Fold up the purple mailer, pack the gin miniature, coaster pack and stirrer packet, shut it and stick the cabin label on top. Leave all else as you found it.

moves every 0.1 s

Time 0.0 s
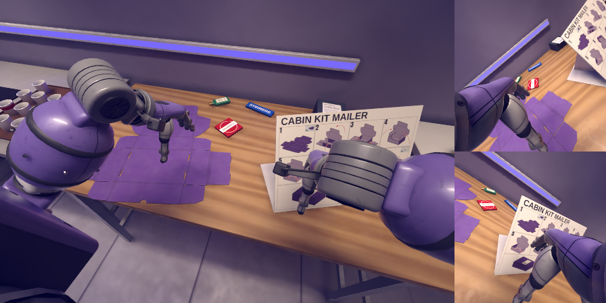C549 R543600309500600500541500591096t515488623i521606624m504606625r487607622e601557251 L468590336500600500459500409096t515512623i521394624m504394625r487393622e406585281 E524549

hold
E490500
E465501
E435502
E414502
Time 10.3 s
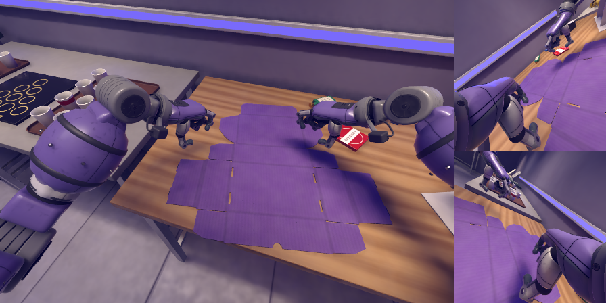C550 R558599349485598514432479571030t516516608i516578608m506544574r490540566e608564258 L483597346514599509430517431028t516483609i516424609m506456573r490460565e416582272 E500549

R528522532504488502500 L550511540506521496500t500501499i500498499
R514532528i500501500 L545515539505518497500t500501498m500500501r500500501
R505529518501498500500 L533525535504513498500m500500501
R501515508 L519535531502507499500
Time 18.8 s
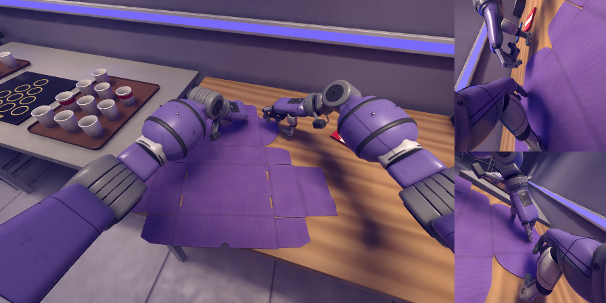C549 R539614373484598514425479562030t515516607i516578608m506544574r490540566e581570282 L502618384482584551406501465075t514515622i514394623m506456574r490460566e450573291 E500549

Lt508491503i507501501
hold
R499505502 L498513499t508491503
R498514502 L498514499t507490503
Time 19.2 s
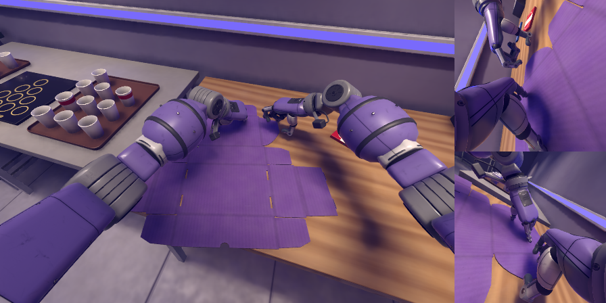C550 R539614373485598514425479562030t515516607i516578608m506544574r490540566e581570282 L502618384481584551406501465074t514515622i515395624m506456574r490460566e450573291 E500549

R497520501 L498515499t508489503
R498519501 Lt508489504
R498512503 Lt508488504
R497505505 Lt508487504
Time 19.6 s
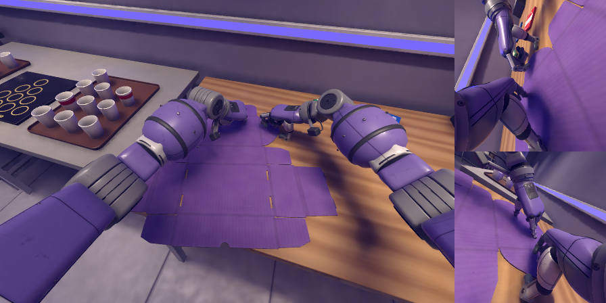C549 R538620374484598514425479562030t515516607i516578608m506544574r490540566e578572283 L502618384482584551406501465074t514515622i515395624m506456574r490460566e450573291 E500549

R494504505t501500500
R491504506 Lt509487504i506499500
R492503506 Lt509486504
R493503505
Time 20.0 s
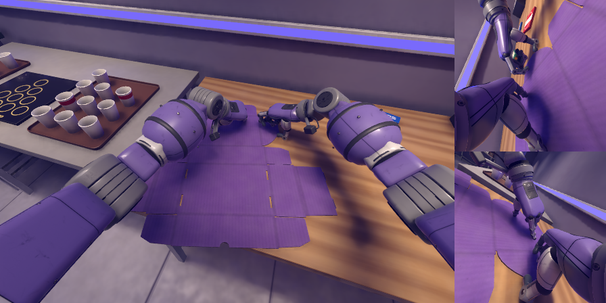C549 R536620375485598514425480563032t516514607i516578608m506544574r490540566e576572285 L502618384481584551406501465074t514514622i515395624m506456574r490460566e450573291 E500549

R493503504 Lt510485504i507499500
hold
Rt500504499
Lt510484504
hold
R495502504501500502500t501505499 Lt510484505
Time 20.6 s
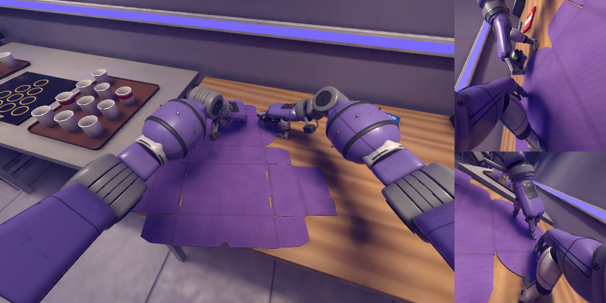C549 R536620375485598513424480562032t516513608i516578608m506544574r490540566e576571285 L501618385481584551407500464074t514514622i515394624m506456574r490460566e450573291 E500549

R495500503502500504500t501506498e502501498 Lt510483505
R495498503504500505500e505503496
R495495503505500507500t500507498
R494492503506500509500t500506497 Lt511484505
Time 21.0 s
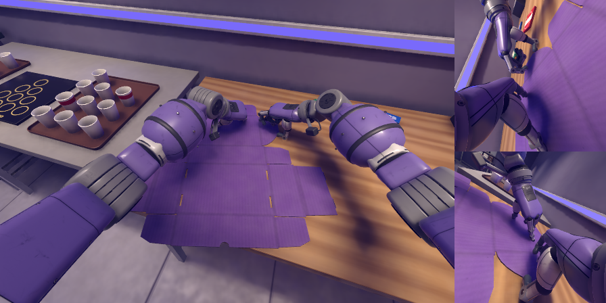C549 R536619375480596517426474561032t516514608i516578608m506544574r490540566e578572283 L501618384481584551407500464073t514513623i515394624m506456574r490460566e450573291 E500549

R493489503507500509500
R492489502507500509500t501507497 Lt511484504
R490487502507500509500t501506497
R487487502505500507500t501506497
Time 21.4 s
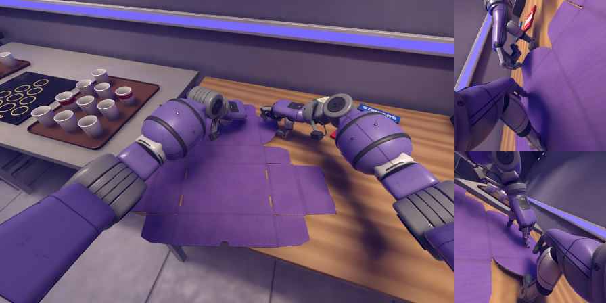C549 R535614375470592526429460559030t515516607i516578608m506544574r490540566e580576279 L501618385481584551407500464072t514513623i515395624m506456574r490460566e449573291 E500549

R484487502 Lt512483504
R489492501501499503500t502504498 L501510497
R503498501502499503500 L501500497
R513507500t501500500 L500491493498502499500
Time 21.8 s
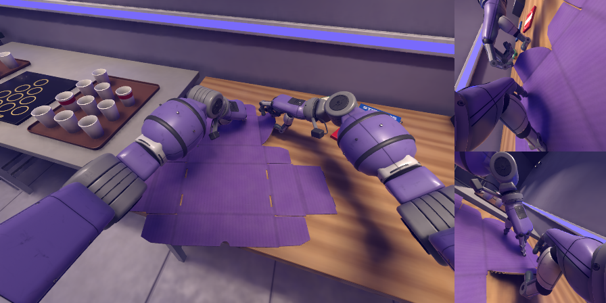C550 R533609375466589529431455557025t517521605i516578608m506544574r490540566e582576277 L501617384481584550406500465068t516508624i517395624m506456574r490460566e449573291 E500549

R513515498498500498500t500498501 L498485485500503499500t511488503e478505495
R508520497494500494500t499496502 L495486470503504500500t506495501i499497499
R502521498491500490500t499496502 L490492451505506500500t494509498i495497498
R500518500491500489500 L488499436505509501500t490514497i494497499
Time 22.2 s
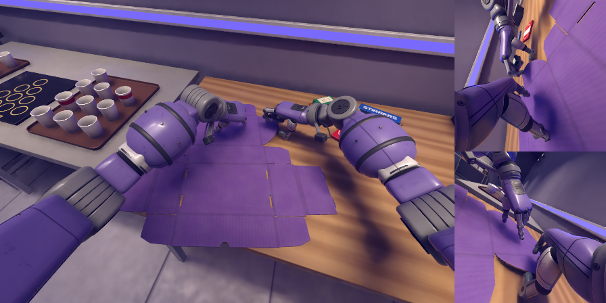C550 R537617373472593523428464559028t516518607i516578608m506544574r490540566e581575278 L500612372484583554405501470058t525499627i519396625m506456574r490460566e437579285 E500549

R498512501493500490500 L486501430506510501500t491513497
R496506503495500494500 L487501429506510501500t495508498
R495504503497500497500 L487502427506509501500
R493503504t500499500 L487501429506509501500
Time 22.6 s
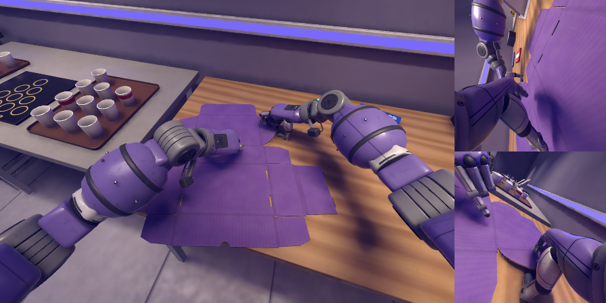C550 R536620374481597516425476562029t516517607i516578608m506544574r490540566e578572282 L495612344490577563401502483072t516512623i515395624m506456574r490460566e418587268 E500549

R493501504502500501500t500499500 L487502428506510502500
R493500503504500504500 L488502433505510502500
R493498503505500507500 L489503441505508501500
R494497504507499507500 L492506454504506501500
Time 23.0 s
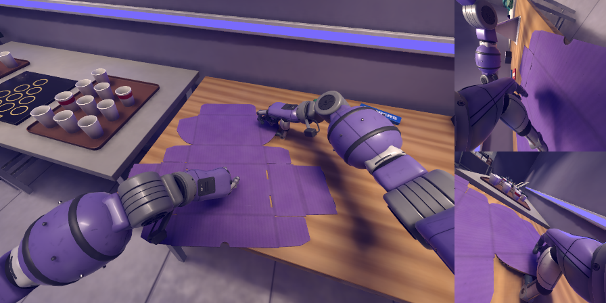C550 R534619376477595519426470561030t515516607i516578608m506544574r490540566e576573282 L490612317498571570400501496072t516512623i515395624m506456574r490460566e403588249 E500549

R495497506509496504500 L495512474
R496498508511493501500t501500500 L498518488500502500500
R496498508511491499500 L499519497500501500500
R496498508512491499500 L499517500
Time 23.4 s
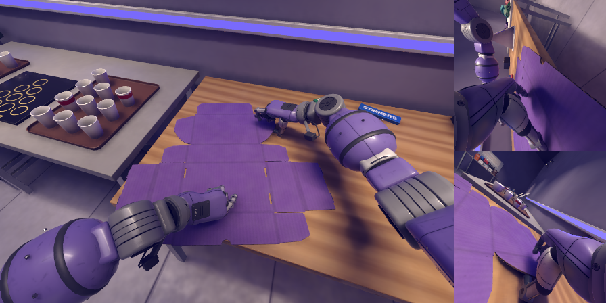C550 R532618379473591530422461549030t516515607i516578608m506544574r490540566e573574283 L489618310500570572400501500072t514513623i515394624m506456574r490460566e400588242 E500549

R496498508512491499500
R497500507510492500500 L499509501
R498500505 Lt506499501i505499501
Rt499501500
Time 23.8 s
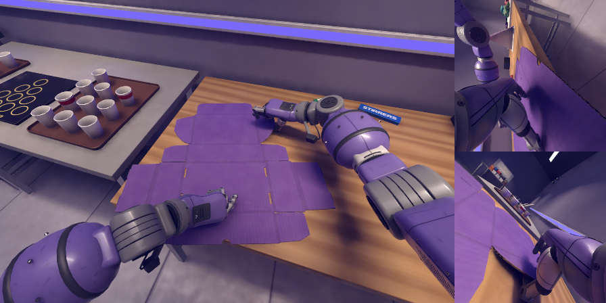C550 R530617382469587539418455536030t517515607i516578608m506544574r490540566e569573286 L489619310500569572400501500073t510513622i511395623m506456574r490460566e400588242 E500549

Lt507498501i506499500
Lt509498501i507499500
R496501503500499500500t499501499 Lt509497501
R486501509500497500500 L499510501t510496502i508498500
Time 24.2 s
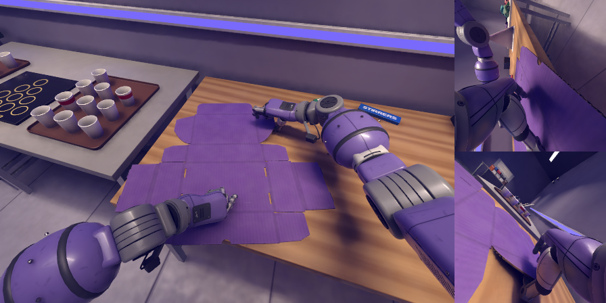C550 R530617382469587539418455535030t516516607i516578608m506544574r490540566e569573286 L489618310500569573400501499074t511515622i513396624m506456574r490460566e400589242 E500549

R478500512500496500500 L498511501t510495502
R478500508 L498511501t511494503i508497500
R485496502503498499500t501500500 Lt512493503i509497500
R492486496508497499500 Li510497500
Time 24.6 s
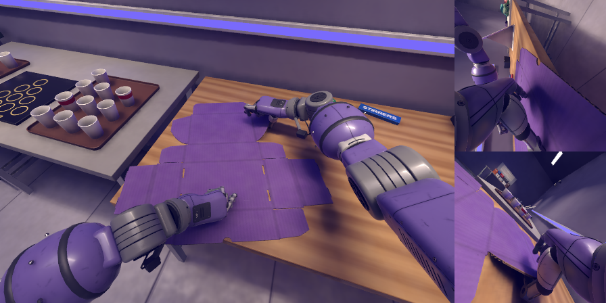C550 R523616385468587539416455531029t515517607i516578608m506544574r490540566e562569291 L489618311500568573400501499074t512515622i512396624m506456574r490460566e400589242 E500549

R496475492514494499500t501499500 Lt512492503i510497500
R498465485519492500500t501500500e531519476 Lt513492503i511497500
R499460479522490500500 Lt513492503
R500461473522489499500 Lt513492503i511498500
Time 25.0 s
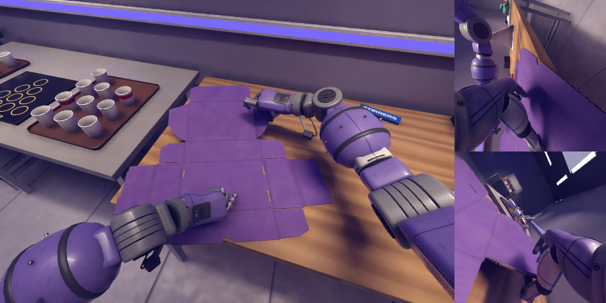C550 R522603380464575555413451511030t515516607i516578608m506544574r490540566e573577282 L489618311499568573400501498074t513514622i513395624m506456574r490460566e400589242 E500549

R500462469522488499500t501500499 Lt513491503i511498500
R500465464520488498500 Lt514491503i512498500
R500469460519488497500t501501499
R500474456518489497500e525508471 Lt515490503
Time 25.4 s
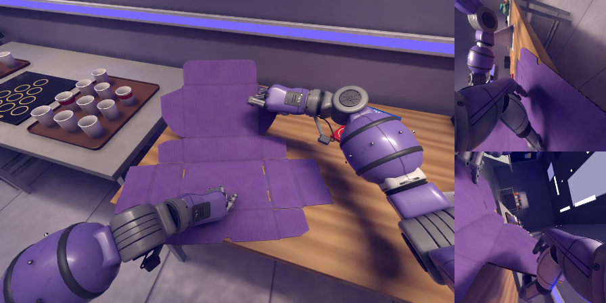C550 R522588366457558569412455483031t517515607i516578608m506544574r490540566e583582270 L489618311500568573400501499074t514514622i514394623m506456574r490460566e400589242 E500549

R500480455517490498500e524507469
R501485453515492497500 Li512499500
R501491452514493497500
R501497451514494497500t499502499 Lt515489503
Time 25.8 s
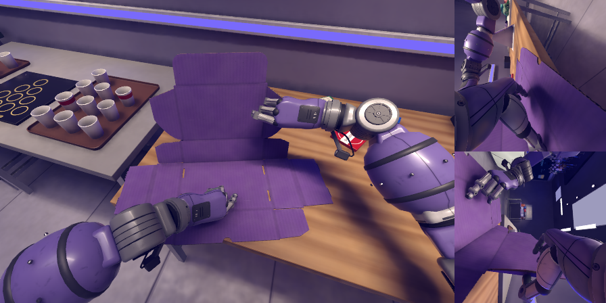C550 R522581347451544575414466463031t517515607i516578608m506544574r490540566e593585256 L489618311500568573400501499074t514514622i515394623m506456574r490460566e400589242 E500549

R501503451513496497500
R501509452513499496500t498502499 Lt515488503i512500501
R501515454512501496500 Li511502501
R501519458511502497500t498502498r500500501 Lt515488503i510504502
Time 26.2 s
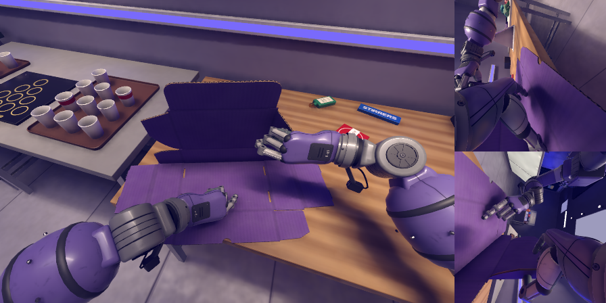C550 R523583327451532581413478456031t516515608i516578608m506544574r490541565e598588237 L489618311500568573400501499074t514513623i516393623m506456574r490460566e400588242 E500549

R501521463509501499500t499503498r500499501e501505453 Li510506502
R501522469507501499500t500503497 Li509508503
R501521475504501499500t501504497 Lt516487503i509510503
R500520479503501500500t503504497 Li508512504
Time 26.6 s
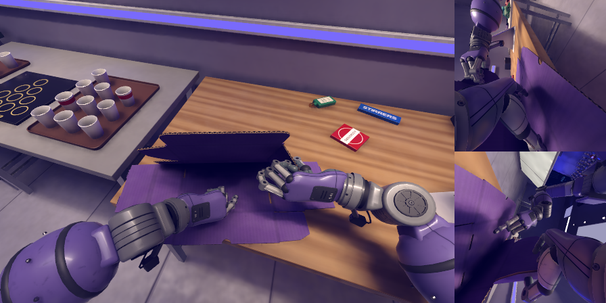C550 R524590314453523585412486455032t512514608i516578608m506544574r490541565e598590220 L489618310501568573400502500074t514514622i516394623m506456574r490460566e400588242 E500549

R499511490500500501500t504504496r499498502 Li508513504
R498490515494499501500t506505496 Lt516486504i507515505
R497473538488498502500t507505495
R497470552485497503500 Lt516485504i507514504
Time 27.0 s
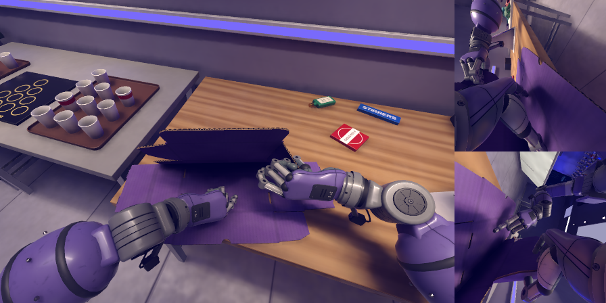C549 R523587319453525585412484456031t514515608i516578608m506544574r489542566e598589225 L489618311502568573400502501073t515514622i516396624m506456574r490460566e399588242 E500549

R497475558483497504500t505505495r500497502
R496484561481499506500
R501491562480501507500r501497500 Lt515484504
R512499559481504506500t500502497e485488549
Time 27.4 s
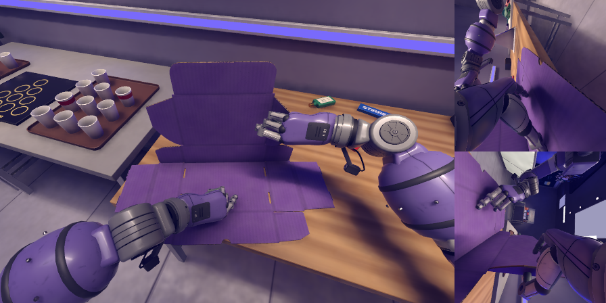C550 R524580341450541577414469460027t519519606i516578608m506544574r489540568e595585252 L489618310502568573400502501073t515514622i516396624m506456574r490460566e399588242 E500549

R527505553483505505500t499500498r501498499e491486537 Li506513503
R541508544487506504500t498498499e496486526 Lt515484504
R543509532490505503500t498496500r500500499
R526506517t498495502r500502499 Lt516484504i506514504
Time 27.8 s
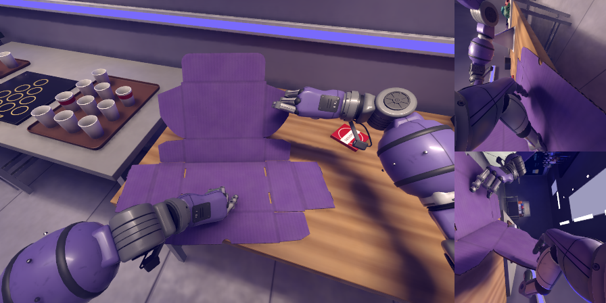C550 R538583358452552571414458472025t518521605i516578608m506544574r490538567e593580263 L489618310501568573400502500073t514513623i516395624m506456574r490460566e400588242 E500549

R508503507
hold
hold
hold
Lt517484503
